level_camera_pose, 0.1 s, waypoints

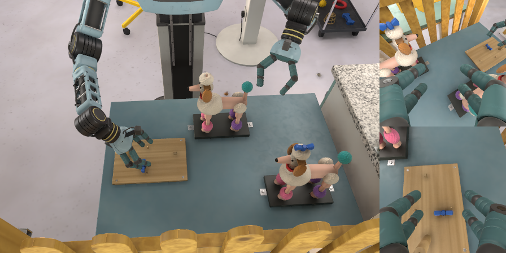R -150 875 501, 58 81 0, -1 0 -100, 67, tips 19 -42 131, 19 42 131, -19 42 131, -19 -42 131. L 242 671 611, -33 69 -64, -89 0 46, 54, tips 19 35 131, 19 -35 131, -19 -35 131, -19 35 131. Base. Camera 981, 0 82 57, 100 0 0
R463719375558581500499500400067t500500500i500500500m500500500r500500500 L561668403467569436411500546054t500500500i500500500m500500500r500500500 B500500500

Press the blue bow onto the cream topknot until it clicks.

R462724375555583499500499400068t500501500 L561668403467569436411501546054
